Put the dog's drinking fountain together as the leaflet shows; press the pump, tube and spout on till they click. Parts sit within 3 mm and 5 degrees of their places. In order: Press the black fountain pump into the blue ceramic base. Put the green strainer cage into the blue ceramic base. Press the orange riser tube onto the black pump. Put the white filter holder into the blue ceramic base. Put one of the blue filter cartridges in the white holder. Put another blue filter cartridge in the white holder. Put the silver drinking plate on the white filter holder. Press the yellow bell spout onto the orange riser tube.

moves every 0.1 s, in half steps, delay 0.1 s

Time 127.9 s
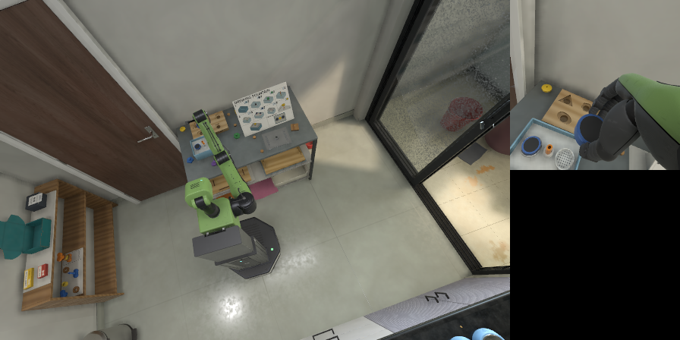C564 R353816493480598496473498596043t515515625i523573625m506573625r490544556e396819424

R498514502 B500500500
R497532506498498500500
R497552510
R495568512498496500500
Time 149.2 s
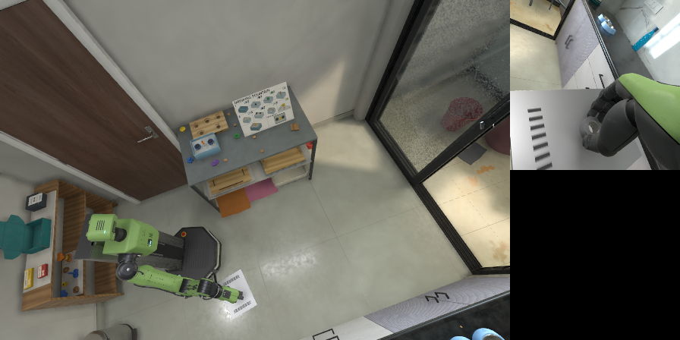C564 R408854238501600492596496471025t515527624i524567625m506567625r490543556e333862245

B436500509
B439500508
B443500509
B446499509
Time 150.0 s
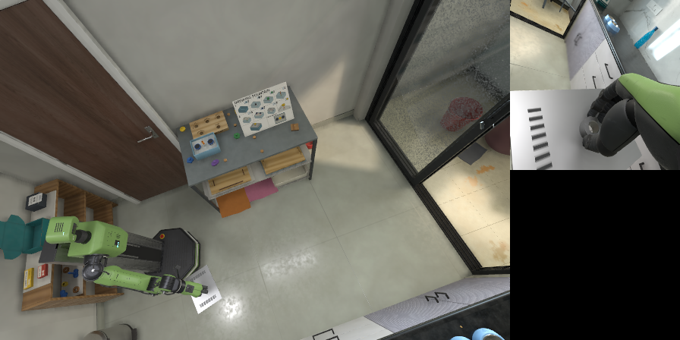C564 R363854243502600492597496476025t515527624i524567625m506567625r490543556e289862246

B471500505
B477500504
B482500503
B488500502
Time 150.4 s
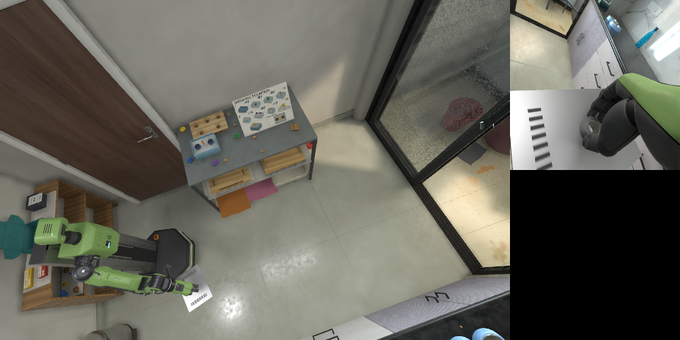C564 R351854244502600492597496477025t515527624i524567625m506567625r490543556e279862246

B494500502
hold
hold
hold
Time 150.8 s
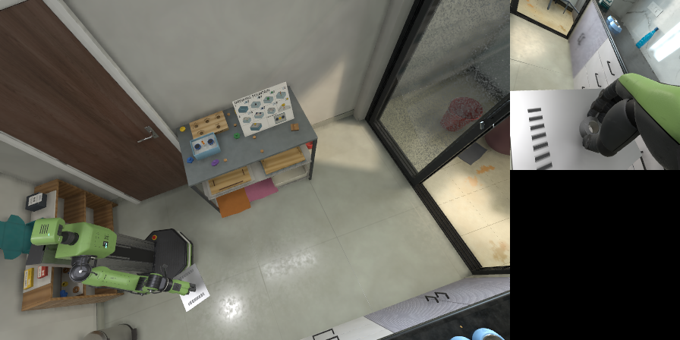C564 R350854245502600492597496478025t515527624i524567625m506567625r490543556e277862247

hold
hold
B501500502
B504500508
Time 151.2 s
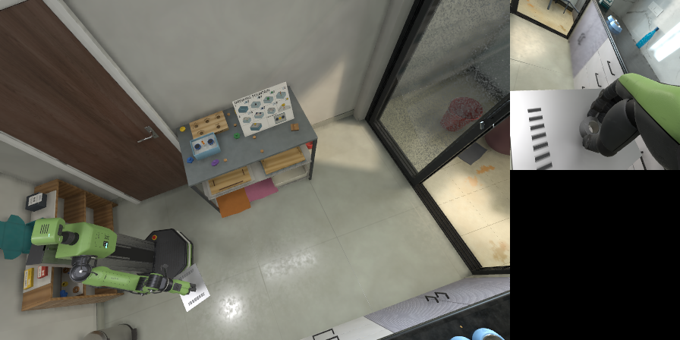C564 R350854245502600492597496478025t515527624i524567625m506567625r490543556e278862247

B507500516
B511500525
R502500504 B514500533
B517501540
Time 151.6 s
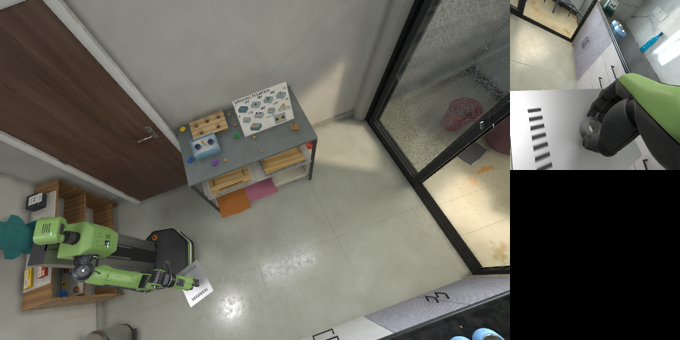C564 R356854255503600492599496483025t515527624i524567625m506567625r490543556e286862254

B521501547
B524501553
R502498502 B526501558
B529502564
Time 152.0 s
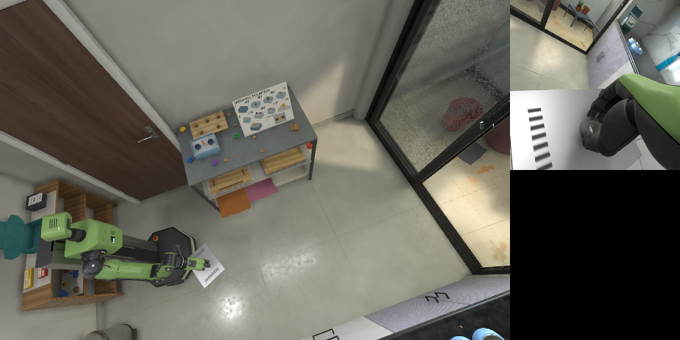C564 R371854282504600493600496498025t515527624i524567625m506567625r490543556e302862272

B531502570
B533502573
R500498504500500500500 B534503576
B535503579
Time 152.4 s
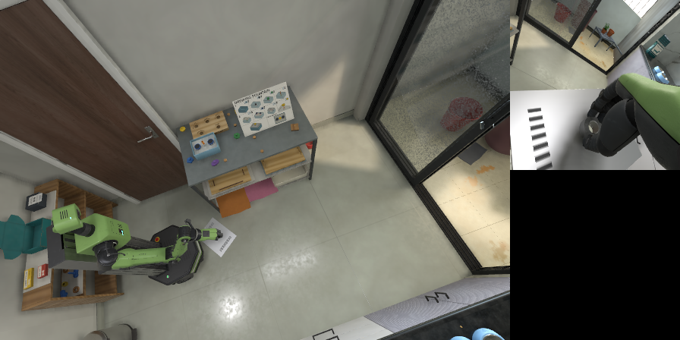C564 R385854325505600493598496520025t515527624i524567625m506567625r490543556e320861301

B536503580
B537503580
B537503581
B536503581
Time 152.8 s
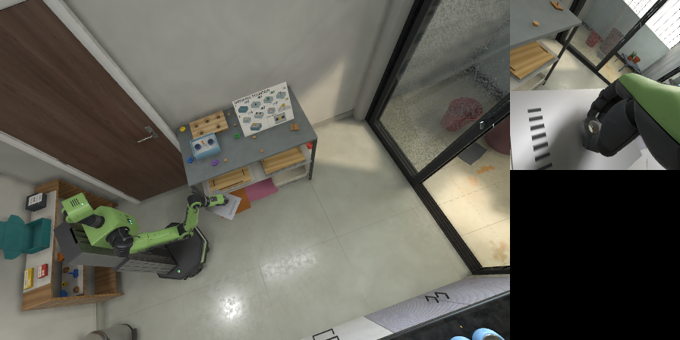C564 R389854377506600495590496543025t515527624i524567625m506567625r490543556e332861338

B536503580
B535503577
R498498500 B533503574
B532503570
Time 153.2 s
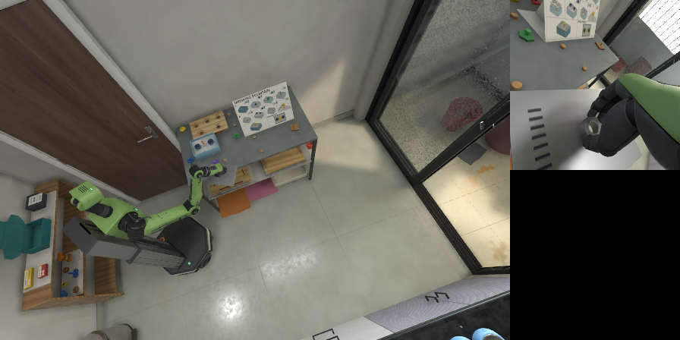C564 R382854421507600496579496562025t515527624i524567625m506567625r490543556e335861366

B530502565
B527502560
B525502556
R498496498 B523502549
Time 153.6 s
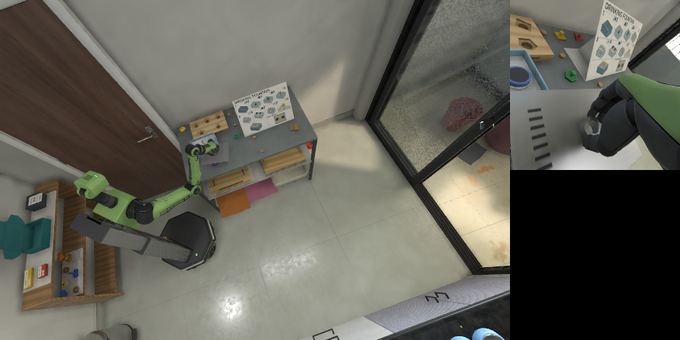C564 R366855462508600498564496577025t515527624i524567625m506567625r490543556e332861398

Rt504529489m500487495 B519501542
B516501535
R501496494 B513501529
B509501522
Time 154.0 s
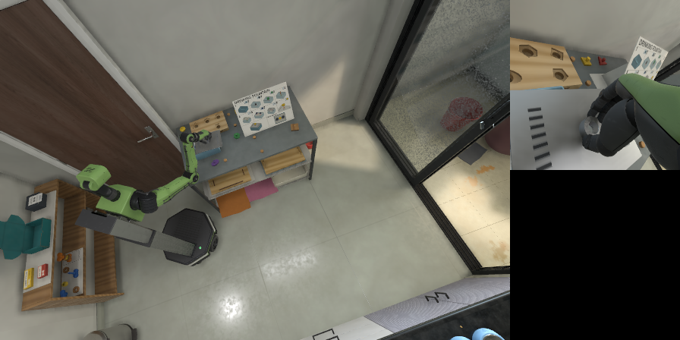C564 R351854487508600499552496585025t516527624i524567625m506567625r490543556e326861421

B505501514
hold
R500496496
hold
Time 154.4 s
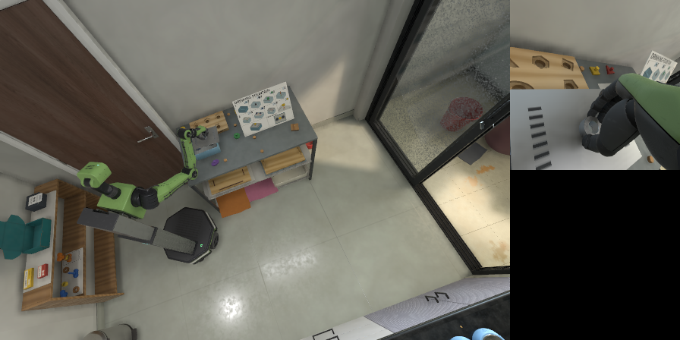C564 R347854492508600499550496587025t516527624i524567625m506567625r490543556e325861424

hold
R498500502500500500500
hold
R500498498
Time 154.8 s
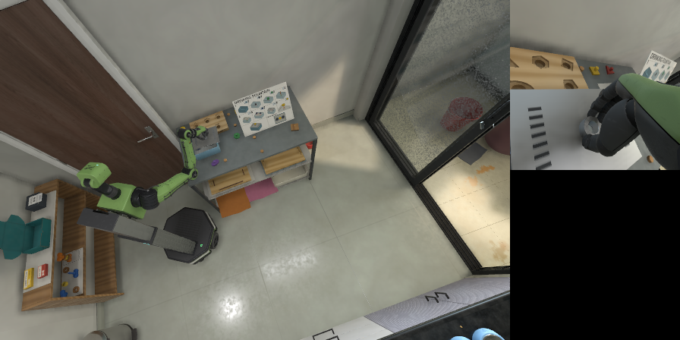C564 R347854492508600499550496587025t516527624i524567625m506567625r490543556e324862424

hold
hold
hold
R488506501500498500500 B500500500
R474514502500494502500t502529488
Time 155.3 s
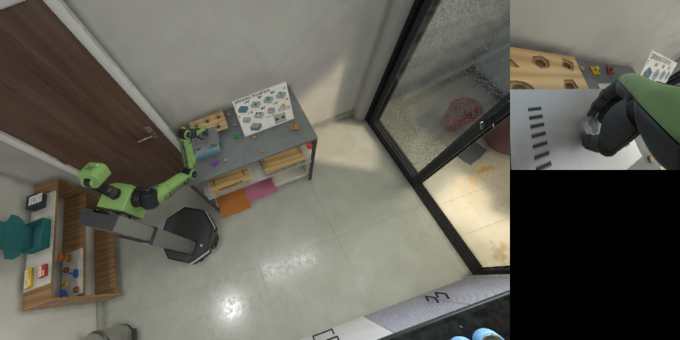C564 R347854492508600499550496587025t516527624i524567625m506567625r490543556e324862424

R462524500500490502500
R458528502500488502500
R466524501500490502500
R478518502500494502500
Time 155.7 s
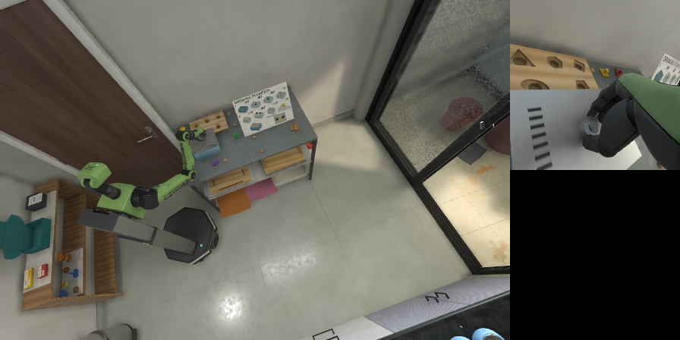C564 R339860493507600500543497590025t515527624i524567625m506567625r490543556e319867422

R490508501
R496502500500498500500
R498498500
hold
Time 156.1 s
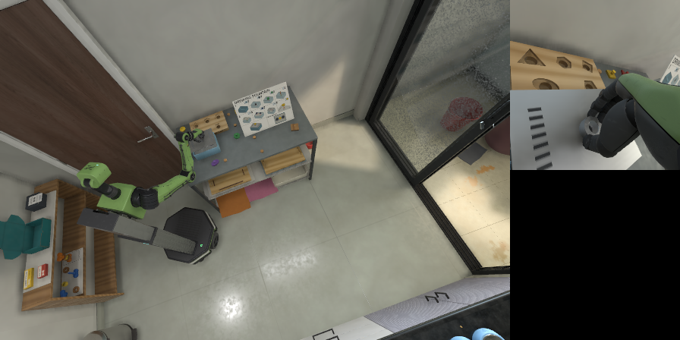C564 R337862493507600500541497591025t515527624i524567625m506567625r490543556e318868422

hold
hold
hold
R498498500
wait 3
R498500500
R498504500502498498500
R498508500
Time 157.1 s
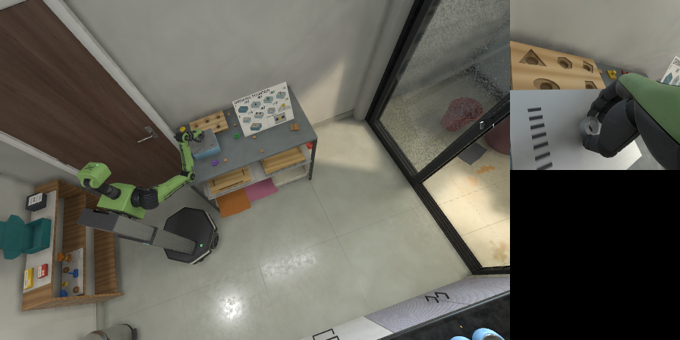C564 R337862493507600500541497591025t515527624i524567625m506567625r490543556e318869421

R500508500502498498500
R500510500
R500510500500500500500
R500508498
